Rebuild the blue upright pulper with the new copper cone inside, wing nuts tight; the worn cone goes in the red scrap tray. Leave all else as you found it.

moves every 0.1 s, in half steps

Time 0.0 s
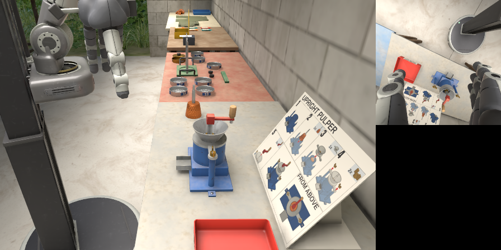C529 R455556401500600500458500591152t500408676i530590678m500590678r470590678e425469494

hold
Ri500503499r500503499
Ri500513494r500513494
Ri500520490r500520490
Ri500528483r500528483
Ri500521485r500521485
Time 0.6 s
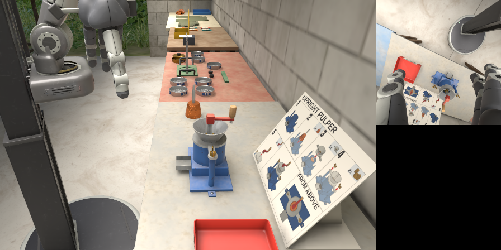C529 R455556401500600500458500591152t500407676i530616665m500590678r470616665e425469494

Ri500511491r500511491
Ri500505496r500505496
hold
Rt500501500i500507494m500499500r500507494
R501500502500496500500t500509500m500491500
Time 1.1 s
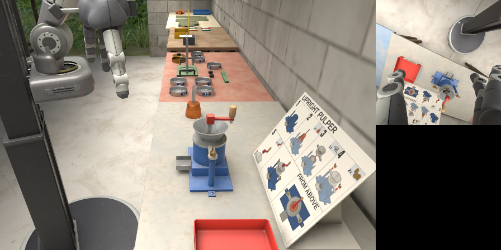C529 R455556401500600500458500591152t500408676i530623659m500589678r470623659e425469494

R503502503500492500500t500512500m500488500
R509506508500476500500t500511499m500489499
R517510514500454500500t500509499m500490499
R523514520500436500500t500507500m500489500
R528516523500420500500t500507500m500488500
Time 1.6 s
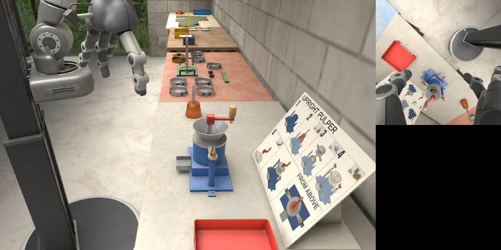C529 R460559405500600500425500566123t500424676i530625657m500570678r470625657e421467493

R533518525501412502500t500507500m500488500
R534518527501410502500t500507500m500488500
R534518527500408500500t500508500m500488500
R532520528500410500500t500508499m500488500
R532520528500410500500t500509500m500488500
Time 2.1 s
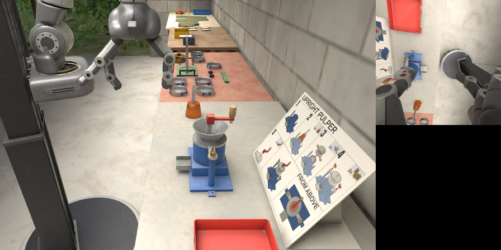C529 R469564412499600500401498483094t500434676i530625657m500551678r470625657e416465490

R534520529500410500500t500509500m500488500
R534518527500410500500t500510500m500488500
R534518527500410500500t500510500m500488500
R534518527500410500500t500510500m500489500
R532520528500408500500t500509500m500495500
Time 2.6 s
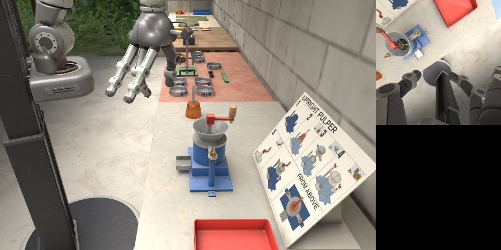C529 R478569420499600498450498413063t500447676i530625657m500534678r470625657e416465489

R532520528500408500500t500511500m500496500
R531518526500410500500t500512500
R532518528499410498500t500512500
R534518527499408498500t500504500m500499500
R532518528500410500500t500506498i500498501m500489497r500498501
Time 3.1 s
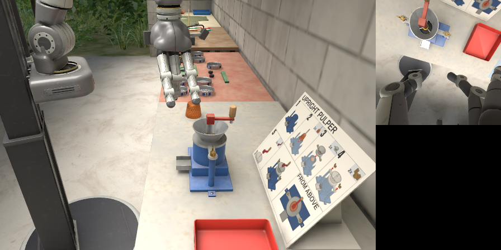C529 R487575428501600498537497407048t500460676i530625657m500531678r470625657e417466487

R532520528500410500500t500505500i500500499m500499500r500500499
R534520527499410498500t500505500i500501499m500502501r500501499
R533518525499410498500t500504500i500501500m500498500r500501500
R531518526499408498500t500502500i500501500m500503500r500501500
R533520525499408498500
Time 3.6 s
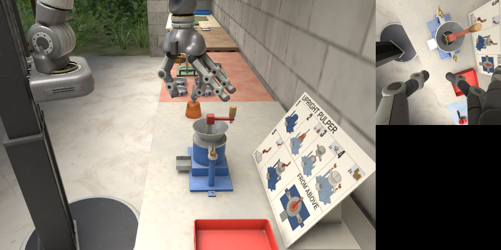C529 R497580435503600499595497470040t500466676i530625657m500529677r470625657e420467485

R532520528499410498500
R532520528500410500500
R531518526502410499500
R533518525502408499500
R533520525501408497500
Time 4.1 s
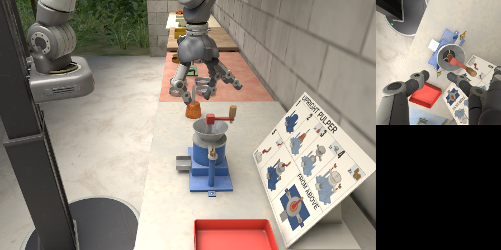C529 R506586443503600502584496555042t500466676i530625657m500532678r470625657e425470482

R534520527501410497500
R534520527500410500500
R533518525500410500500
R531518524502418499500
R525514519501432497500
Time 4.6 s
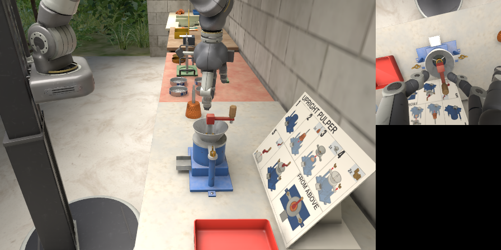C529 R515591450500600505516495599042t500466676i530625657m500532678r470625657e432475477

R517510514501452497500
R509506508500474500500
R504502505500490500500
hold
R500498500500500500500
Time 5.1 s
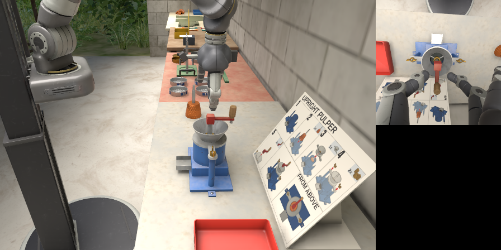C529 R516592452500600505498495600042t500466676i530625657m500532678r470625657e434476476

hold
R500500500
R498504501
R498510501
R498526501500498500500
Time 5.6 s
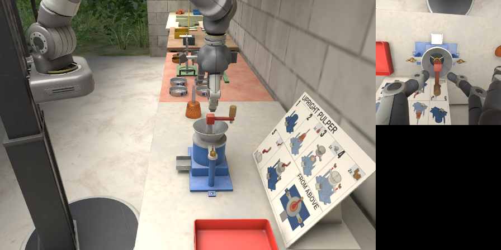C529 R516594452500600505497495600042t500466676i530625657m500532678r470625657e434476475

R499544503
R501554502t500505500m500496500
R501554502
R500542500m500496500
R500526500t500505500m500496500
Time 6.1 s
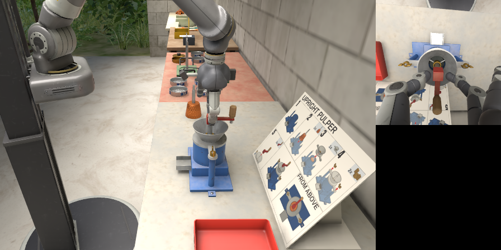C529 R516607452499600505497495600034t500470676i530625657m500528678r470625657e440481474

R498514501m500496500
Rt500504500m500496500
Rt500504500m500496500
Rt500504500m500496500
Rt500504500m500496500
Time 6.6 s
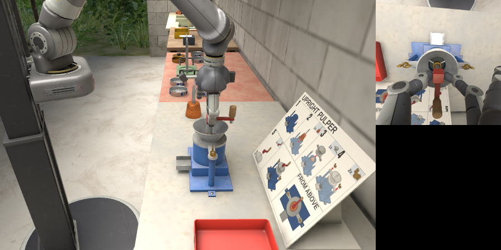C529 R516608452500600505497495600023t500476676i530625657m500522678r470625657e440481473

Rt500499500m500496500
Rt500501500m500499500
Rt500510497i500498502m500486495r500498502
Rt500520492i500494505m500474488r500494505
Rt500524489i500492507m500467483r500492507
Rt500523490i500492506m500468484r500492506
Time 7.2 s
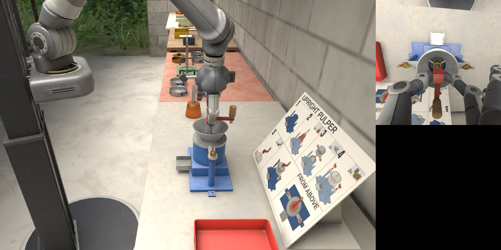C529 R516608452500600505497495600018t500478675i530619662m500519677r470619662e440481473

Rt500523490i500492506m500467484r500492506
Ri500492506r500492506
Ri500492505r500492505
Ri500492505r500492505
R501496502
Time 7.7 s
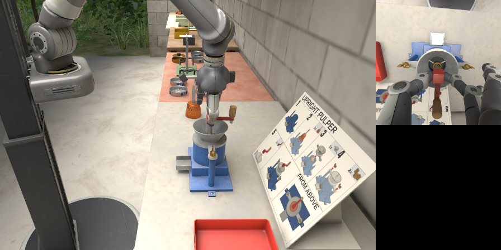C529 R516608452500600505497495600018t500478675i530606671m500519677r470606671e440481473

R501486502i500493504r500493504
R501472502
R502452506500502500500
R507446515500510500500i500496502r500496502
R518474536500524500500
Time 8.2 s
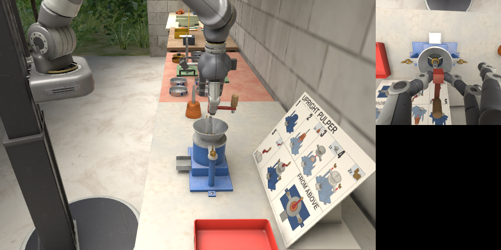C529 R517598454500600505503495600018t500478675i530599675m500519677r470599675e437478475

R529514558500538500500
R540554580500550500500i500498501r500498501
R546582595500560500500
R548600600500564500500
R548610600499564498500
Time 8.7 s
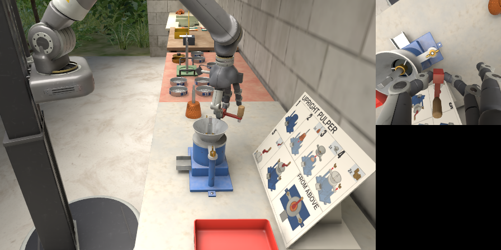C529 R529618478502600505553495584018t500478675i530597676m500519677r470597676e449486487

R547612598499564498500
R544610593499558498500
R533610573499546498500
R524606549501532497500e543574545
R513588523501516496500e533560525
